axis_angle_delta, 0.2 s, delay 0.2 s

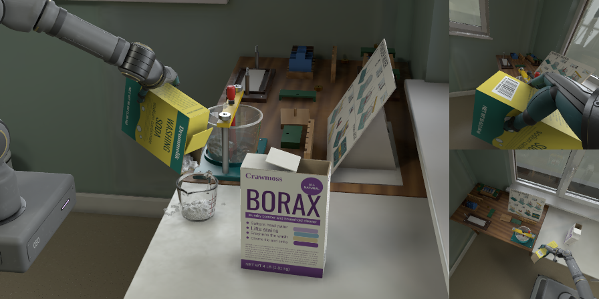R 338 328 272, -39 46 -80, 66 75 12, 61, tips 13 -5 104, 21 73 108, 3 64 106. Base. Camera 743 -1123 821, -15 89 -42, 99 16 -1

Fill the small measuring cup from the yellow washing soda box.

position: 3.9 -2.8 2.1; rotation: 0.58 0.81 0.00 13.3; gripper: 4.6; thumb: 0.1 1.6 0.1; index: 0.0 -0.6 0.0; middle: 0.1 -1.1 -0.3
base: 0.0 0.0 0.0
